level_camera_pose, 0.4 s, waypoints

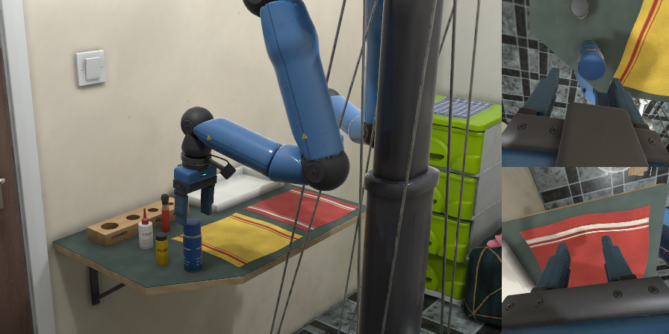R 231 656 1936, 0 100 0, 73 0 -68, 46. L -131 596 1447, -6 100 6, 65 0 76, 71. Base. Camera 1547, 0 31 95, 100 0 0
R558664734500600500573500432046 L467649612494600506565500576071 B500500500

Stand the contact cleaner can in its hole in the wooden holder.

L469649613
